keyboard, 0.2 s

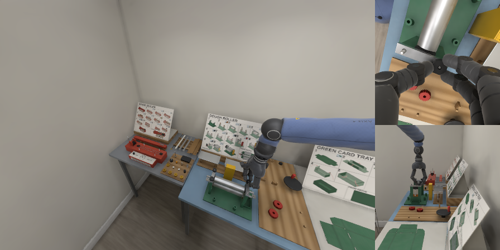R 343 654 404, 0 100 0, 8 0 100, 12, tips 0 -18 176, 15 17 177, -15 16 178. Base. Camera 828, 0 56 83, 100 1 0

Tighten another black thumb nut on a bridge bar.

> z3 thumb 0 -9 3 index 0 7 2 middle 0 8 3
